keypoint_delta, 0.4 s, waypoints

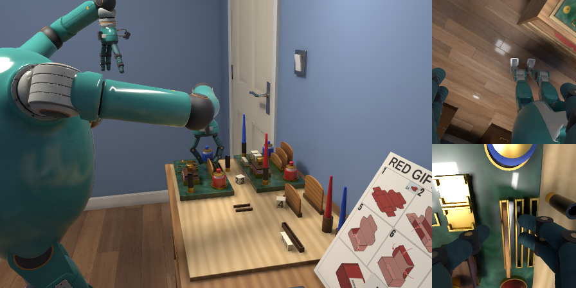R -40 434 1173, 4 100 -3, 98 -3 18, 32, tips 0 -25 146, 12 24 146, -12 24 146. L -392 124 1352, 0 100 -1, 62 -1 -78, 126, tips 0 75 145, 12 -74 147, -12 -74 147. Base. Camera 507, -1 31 95, 100 3 0

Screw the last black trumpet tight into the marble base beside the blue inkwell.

R505482502505500497494500503t500500500i500500500m500500500 B500500500
